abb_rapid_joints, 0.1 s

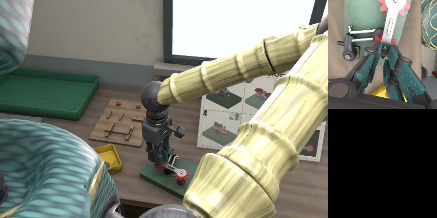R joints 114 36 48 125 -88 -58 21, 576 -112 98, 0 0 -100, -86 51 0, 15. Torso joints 661. Camera -182 -251 897, 77 12 -62, 15 -99 -1
MoveAbsJ [114.2,36.2,48.5,125.0,-87.9,-57.6,21.4], vmax, fine, tool0;
g_MoveTo 14.6;
Set_torso [661.4];

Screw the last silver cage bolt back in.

MoveAbsJ [114.0,36.2,48.7,125.7,-88.5,-57.8,-4.1], vmax, fine, tool0;
